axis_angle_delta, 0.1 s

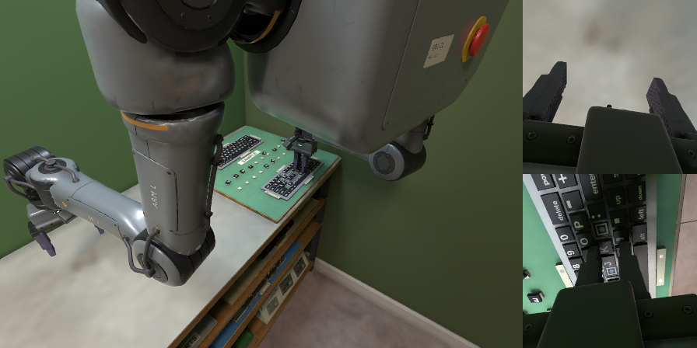R 354 -319 36, 0 0 -100, -97 -23 0, 22. L 433 408 104, 0 0 -100, 0 -100 0, 94. Base. Camera -187 342 606, 62 -53 -58, -65 -76 0

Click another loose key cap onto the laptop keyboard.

right position: -0.1 0.1 -1.0; rotation: -0.69 -0.46 0.55 0.1; gripper: 2.2
left position: 0.0 0.1 0.1
base: 0.0 0.0 0.0
